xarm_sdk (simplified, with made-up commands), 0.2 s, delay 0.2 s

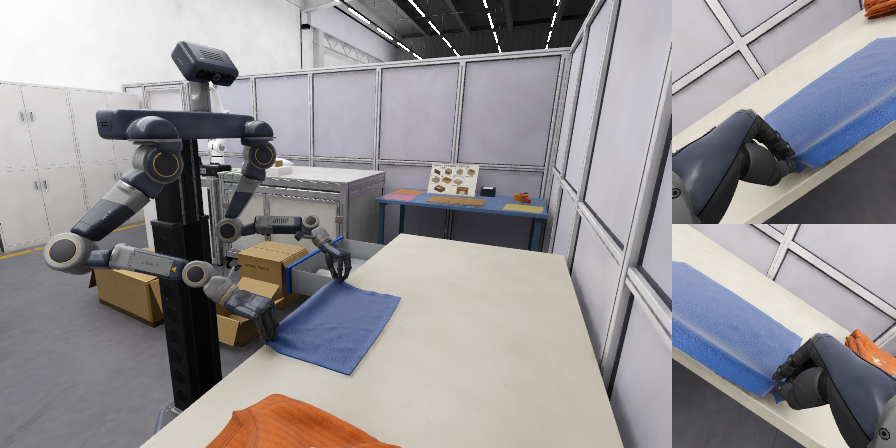R 426 -191 840, 28 22 -94, 94 14 31, 0, tips 14 40 124, 22 51 126, 2 49 125, -12 47 122, -28 49 109. L 422 199 839, 27 -21 -94, -94 13 -30, 1, tips 15 -35 125, 21 -51 126, 5 -52 125, -13 -47 121, -27 -49 109. Base. Camera 956 -849 1346, -45 86 -25, 89 46 1
right.set_servo_cartesian([425.6, -191.2, 840.3, 161.6, -9.6, 101.6])
right.set_gripper_position(0)
right.move_thumb(14.1, 39.5, 123.8)
right.move_index(21.8, 51.1, 125.9)
right.move_middle(1.8, 48.9, 125.2)
right.move_ring(-12.3, 47.1, 121.7)
right.move_little(-28.0, 49.4, 108.9)
left.set_servo_cartesian([421.8, 199.3, 839.3, -162.1, -9.3, -100.6])
left.set_gripper_position(12)
left.move_thumb(15.5, -35.0, 125.3)
left.move_index(20.8, -51.1, 125.9)
left.move_middle(4.5, -51.7, 125.0)
left.move_ring(-12.6, -46.8, 121.2)
left.move_little(-27.0, -49.2, 109.1)
base.move(0.0, 0.0, 0.0)

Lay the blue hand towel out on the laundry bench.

right.set_servo_cartesian([410.4, -191.1, 841.5, 165.1, -9.6, 101.0])
right.set_gripper_position(4)
right.move_thumb(20.5, 75.5, 104.1)
right.move_index(18.3, 27.1, 113.6)
right.move_middle(4.8, 38.8, 119.6)
right.move_ring(-12.3, 47.7, 121.7)
right.move_little(-27.9, 49.3, 108.9)
left.set_servo_cartesian([406.6, 200.2, 841.0, -165.3, -9.8, -100.0])
left.set_gripper_position(0)
left.move_thumb(20.6, -75.8, 103.8)
left.move_index(18.7, -27.5, 115.0)
left.move_middle(4.9, -42.0, 120.3)
left.move_ring(-12.6, -47.1, 121.2)
left.move_little(-27.0, -50.0, 109.0)
base.move(-0.1, -0.1, 0.0)
